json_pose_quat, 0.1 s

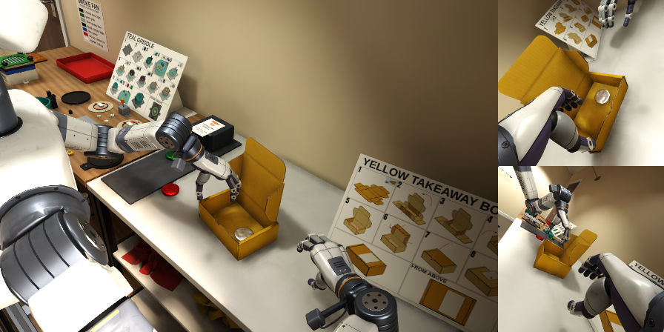R 527 -271 916, 16 57 -81, 23 78 59, 60, tips 15 9 124, 21 84 125, 4 84 126, -13 85 122, -28 87 109. L 477 43 910, 1 0 -100, -85 53 -1, 74, tips 15 -3 125, 21 -91 125, 4 -92 125, -13 -92 121, -29 -92 108. Base. Camera 72 -609 1575, 50 64 -59, 81 -58 6
{"right": {"position": [0.527, -0.271, 0.916], "rotation": [0.042, 0.136, 0.941, 0.307], "gripper": 0.060, "thumb": [0.015, 0.009, 0.124], "index": [0.021, 0.084, 0.125], "middle": [0.004, 0.084, 0.126], "ring": [-0.013, 0.085, 0.122], "little": [-0.028, 0.087, 0.109]}, "left": {"position": [0.477, 0.043, 0.910], "rotation": [0.002, -0.484, 0.875, -0.002], "gripper": 0.074, "thumb": [0.015, -0.003, 0.125], "index": [0.021, -0.091, 0.125], "middle": [0.004, -0.092, 0.125], "ring": [-0.013, -0.092, 0.121], "little": [-0.029, -0.092, 0.108]}, "base": [0.000, 0.000, 0.000]}

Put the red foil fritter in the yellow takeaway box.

{"right": {"position": [0.526, -0.271, 0.916], "middle": [0.004, 0.083, 0.125], "ring": [-0.013, 0.084, 0.122]}, "left": {"position": [0.442, 0.081, 0.912], "rotation": [-0.001, -0.503, 0.864, 0.001], "gripper": 0.075, "thumb": [0.015, -0.002, 0.125], "index": [0.021, -0.092, 0.125], "little": [-0.028, -0.094, 0.107]}}
